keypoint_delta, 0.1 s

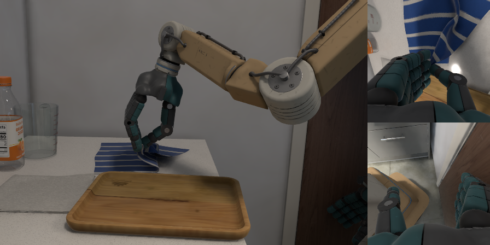R 616 624 1244, -65 75 4, 9 3 100, 156, tips 0 -96 181, 43 93 184, 14 93 184, -14 93 184, -43 93 184. L -101 242 938, -33 94 3, 94 32 15, 0, tips 0 14 180, 43 -5 184, 14 -5 184, -14 -6 184, -43 -5 184. Camera 1245, 1 21 98, 100 -3 0

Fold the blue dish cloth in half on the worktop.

R500500500500500501500500501 L484519499497499497497498497t500489495i500507497m500507497r500507497l500506497
